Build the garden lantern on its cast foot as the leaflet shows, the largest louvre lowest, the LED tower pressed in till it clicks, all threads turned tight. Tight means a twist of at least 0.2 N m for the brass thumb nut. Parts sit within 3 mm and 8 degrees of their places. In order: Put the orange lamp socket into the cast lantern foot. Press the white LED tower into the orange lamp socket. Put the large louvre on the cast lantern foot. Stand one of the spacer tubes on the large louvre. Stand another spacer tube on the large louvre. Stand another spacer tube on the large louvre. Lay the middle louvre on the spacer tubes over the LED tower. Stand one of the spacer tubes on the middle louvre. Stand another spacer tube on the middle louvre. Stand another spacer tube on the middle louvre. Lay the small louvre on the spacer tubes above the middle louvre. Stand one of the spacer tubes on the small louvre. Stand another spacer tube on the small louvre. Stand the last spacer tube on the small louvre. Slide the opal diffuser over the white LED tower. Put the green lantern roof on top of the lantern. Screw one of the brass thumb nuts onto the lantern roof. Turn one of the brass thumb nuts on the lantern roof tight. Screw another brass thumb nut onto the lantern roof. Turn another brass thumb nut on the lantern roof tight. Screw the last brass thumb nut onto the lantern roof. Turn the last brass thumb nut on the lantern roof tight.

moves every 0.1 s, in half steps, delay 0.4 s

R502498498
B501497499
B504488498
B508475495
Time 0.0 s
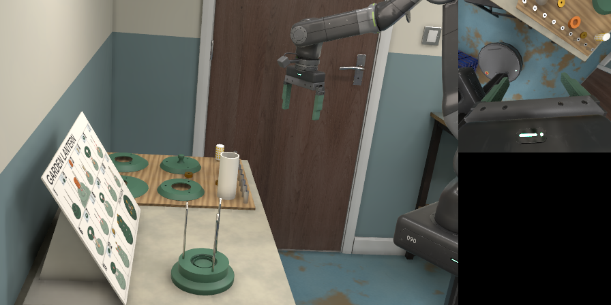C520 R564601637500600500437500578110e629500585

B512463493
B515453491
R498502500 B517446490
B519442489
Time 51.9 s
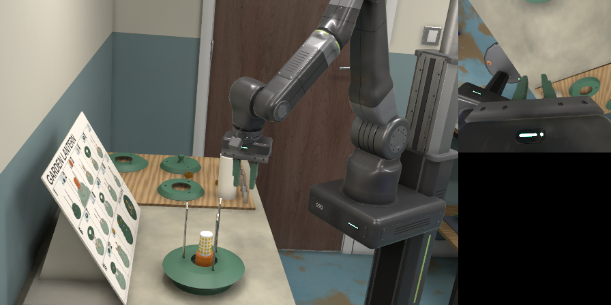C520 R525629563504599516403500524028e579502576

R507544610516482502500
R502540581512486500500
R499534547508492501500
R497522521504496501500
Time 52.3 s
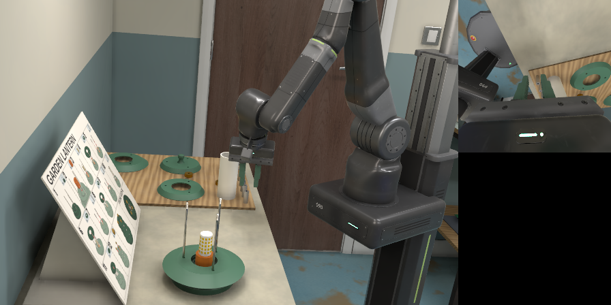C520 R529639589503596528400501509025e573503580

hold
hold
R502498500
hold
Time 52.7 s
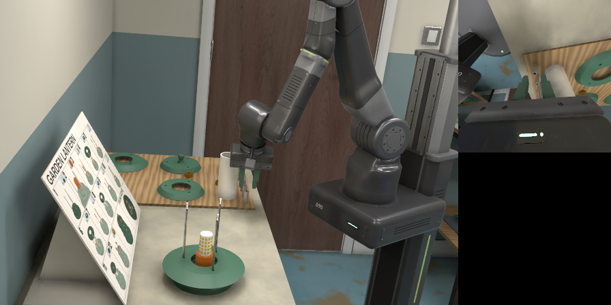C520 R529647604501594535400501500025e563507582

hold
hold
R502500500
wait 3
R502516500
R502532500
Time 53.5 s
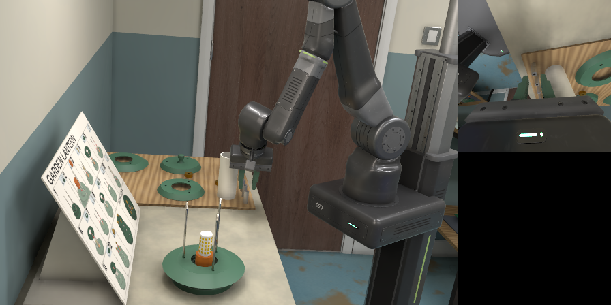C520 R529647604500593536400500500025e562507582

R500536500
R500528500
R502514500
R502504500
hold
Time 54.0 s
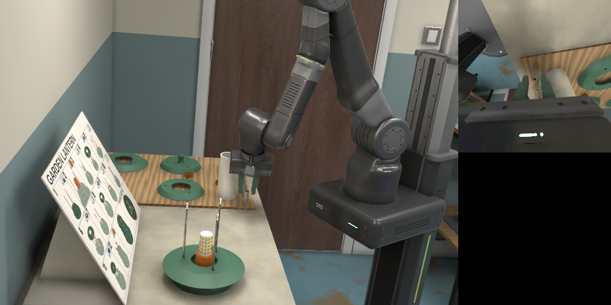C520 R529653604500593536400500500025e557511580

R502498500500500500482
R502498500
hold
hold
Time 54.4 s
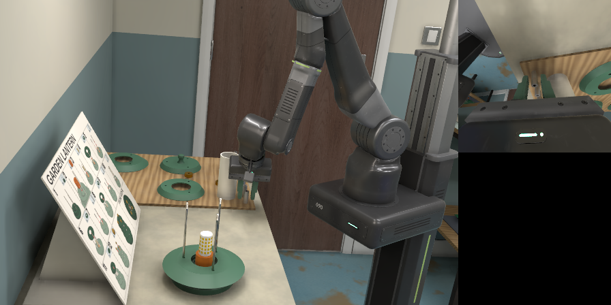C520 R529655604500593536400500500025e555513580

hold
hold
hold
hold
R502470500
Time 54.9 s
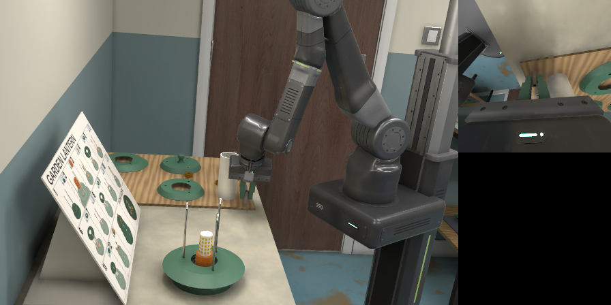C520 R529655604500593536400500500012e555513580

R501444496500498500500
R505440469500492500500
R506450436500486500500
R502454409502480500500
R498452393500478500500
R493452388500478500500
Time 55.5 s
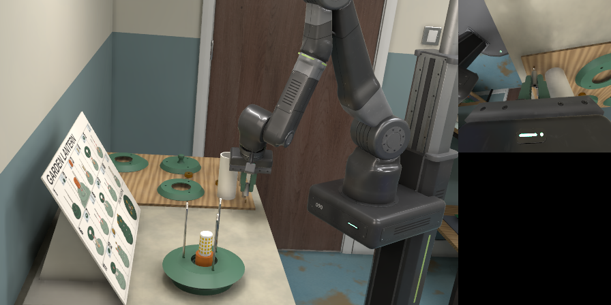C520 R529647603500594535400500499012e561508581

R491452388500476500500
R487452387498476498500
R483452387498476498500
R481454388500476500500
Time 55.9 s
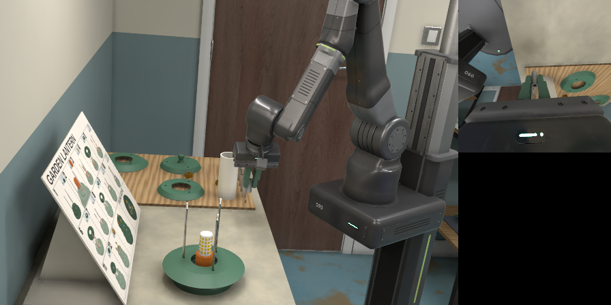C520 R529637582494593536401500484012e574503576

R479454388500476500500
R477454390498476500500
R473456391498476500500
R471458389500476500500
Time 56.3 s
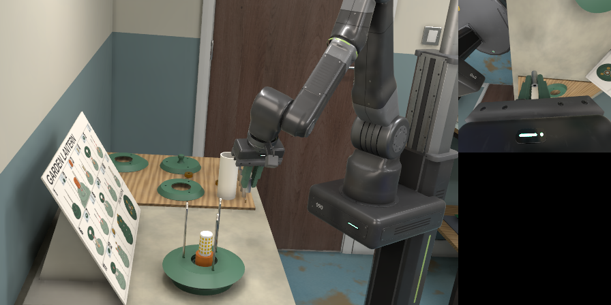C520 R525625554487593534407500464012e583502569

R469460389500478500500
R465464390498478500500
R461468391498476500500
R460478399500478500500
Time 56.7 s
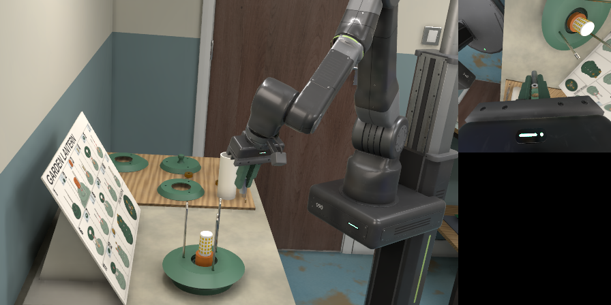C520 R520616533482593531414500450012e584504564

R463492415500480500500
R476512447498486502500
R489524479498494502500
R495518497
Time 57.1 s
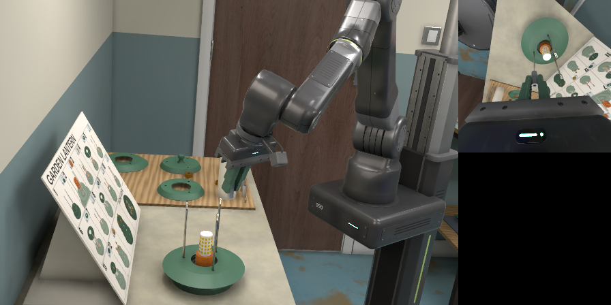C520 R512609509477593528424501435012e582510553

hold
hold
hold
hold
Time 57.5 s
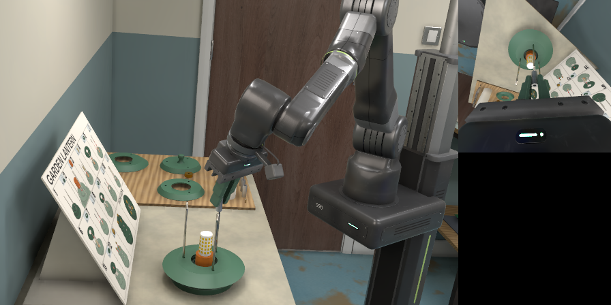C520 R508612498475593526429500429012e578516545

hold
R501498506
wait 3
R500504502
R500508502
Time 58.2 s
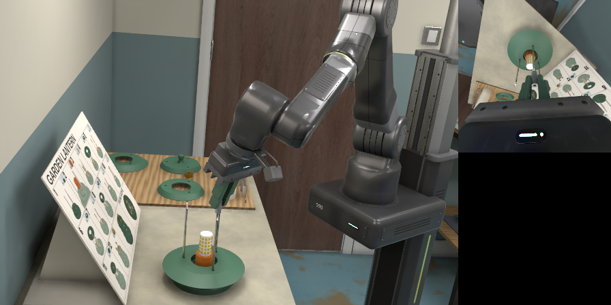C520 R507612498475593526429500430012e578517545

R502508502
R502506502
R500504502
hold
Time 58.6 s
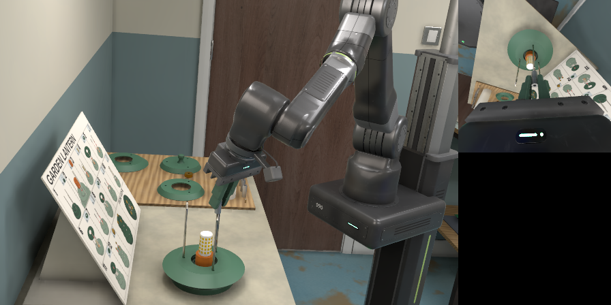C520 R507613499475593526429500430012e578517544

hold
hold
R503522504
R503550504
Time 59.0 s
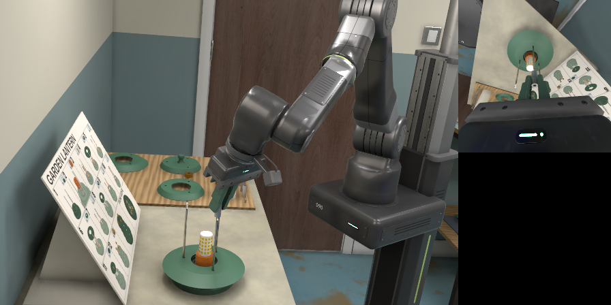C520 R507615499475593526429500430012e577517544

R500574502
R500586502
R500592502
R500588502
R503570504
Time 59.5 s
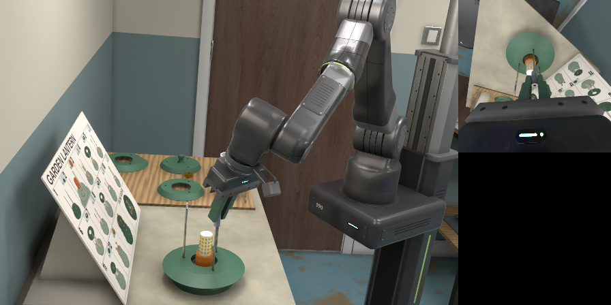C520 R507622499475593526429500430012e576519542

R502546502498500500510
R502522502498500500509
hold
hold
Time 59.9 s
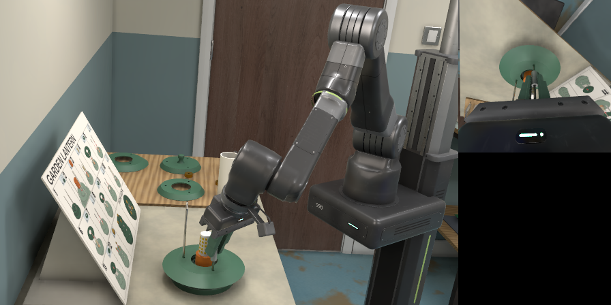C520 R507642499475593526429500430012e572527535

hold
hold
hold
hold
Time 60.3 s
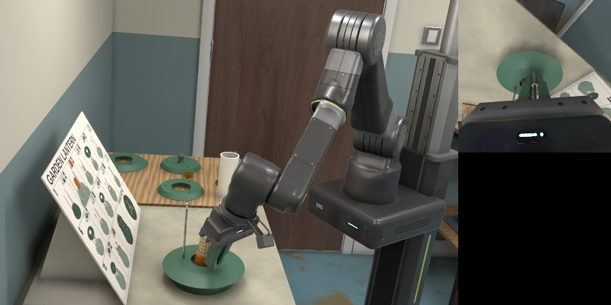C520 R508646499474593525429500430017e570530533

R500474502
R500448502
R501420504
R500404502
R500396502
R501398506
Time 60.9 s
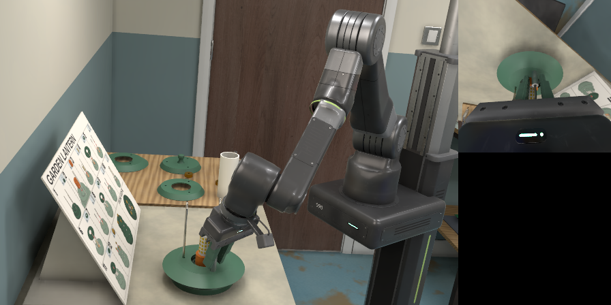C520 R508644499475593525429500430021e571529534

R509412521502498500500
R519432544
R532462578500496500500
R539488607
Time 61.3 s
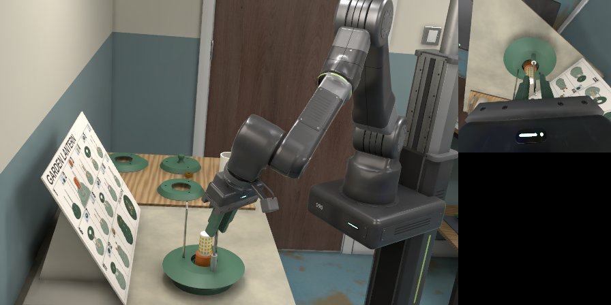C520 R508625499475593525429499430021e575521541

R539510623500496500500
R536524626500496500503
R533530624500496498500
R531534623502496500500
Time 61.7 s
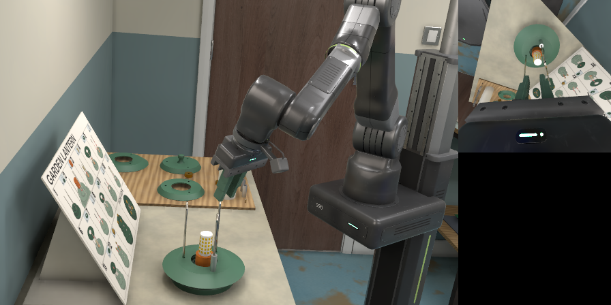C520 R511611508474593525430500428021e581511552

R527538623502496500500
R525540624500496500504
R523542622500496500500
R521544622500496500500
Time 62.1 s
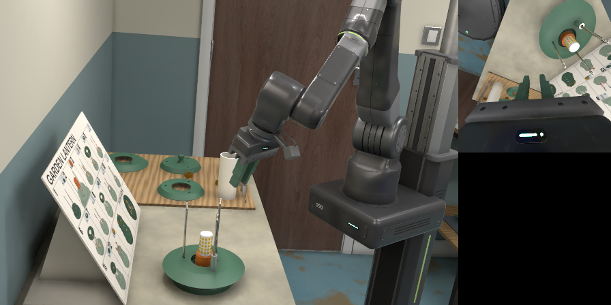C520 R519615535474594524433500426021e587502567

R517544623500496500500
R513544621502496500500
R510544620502496502500
R508544616500496502500
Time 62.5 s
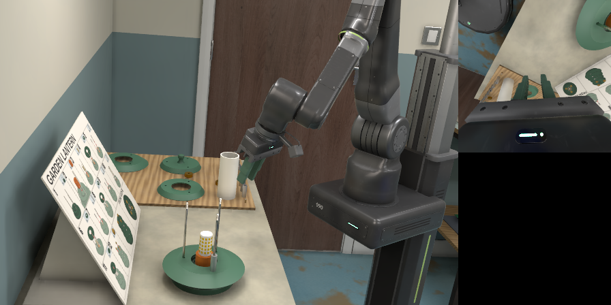C520 R524624561473593523435500424025e589498578

R505538600500496500500
R503532583
R499528573500498502500
R499530561500496502500
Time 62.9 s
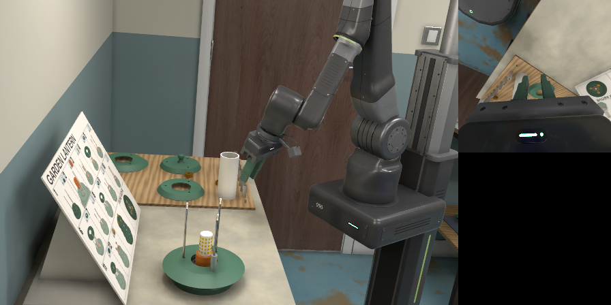C520 R527635591472593522438500422025e579499588

R499534545
R498526525500498500500
R499510508
hold
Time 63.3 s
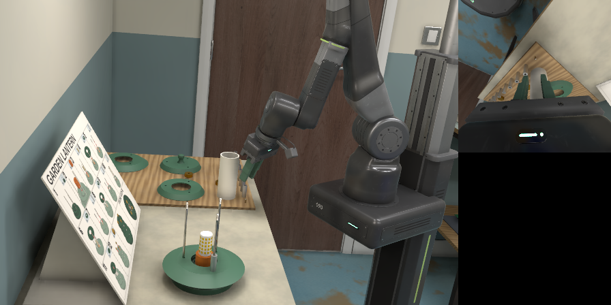C520 R528642607472593522439500421025e571501598

hold
hold
hold
hold
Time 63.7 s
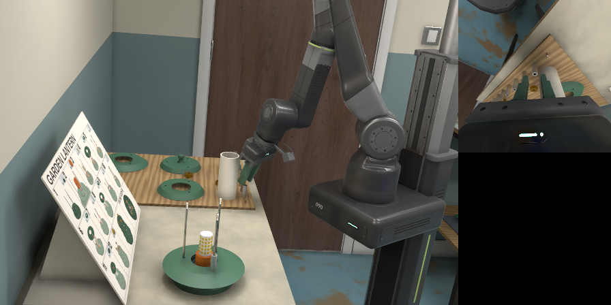C520 R527647614472593521440500420025e564504608

R499500496
hold
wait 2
R502516500
R502532500
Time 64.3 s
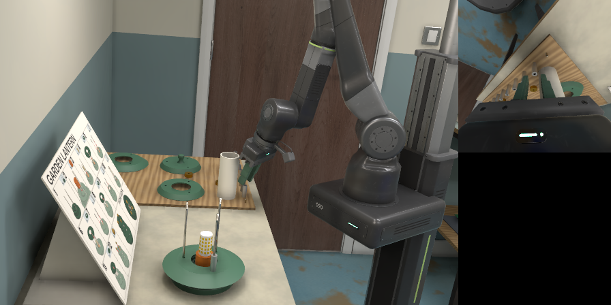C520 R527647613471593521440500420025e564504608

R502536500
R502528500
R502514498
hold
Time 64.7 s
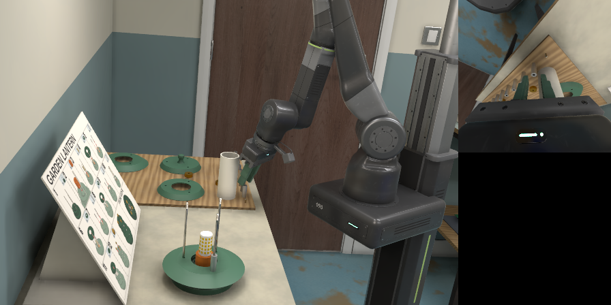C520 R527648613471593522440500420025e562505608

R502500500
R502500500500500500482
hold
hold
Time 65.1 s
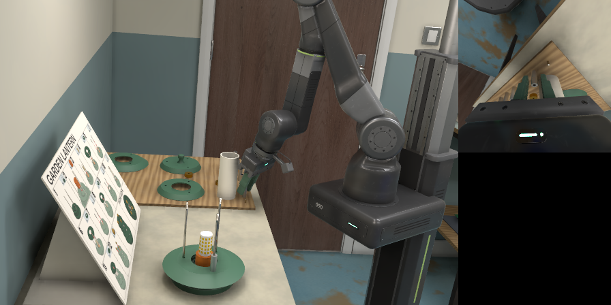C520 R527655613471593521440500420025e554510612

hold
hold
hold
hold
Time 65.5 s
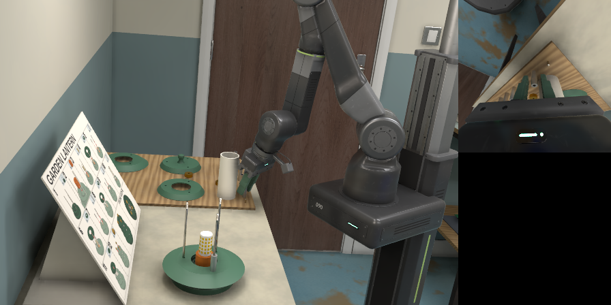C520 R527655613471593521440500420025e554510612

hold
R502470500
R501442494500498500500
R504436463500490500500
R506446432502484500500
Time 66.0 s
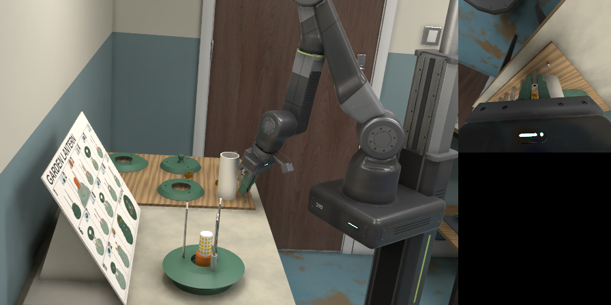C520 R527655613471593521440500420012e554510612

R503454417502480502500
R501458413500480500500
R496458412500480500500
R492454398500476500500
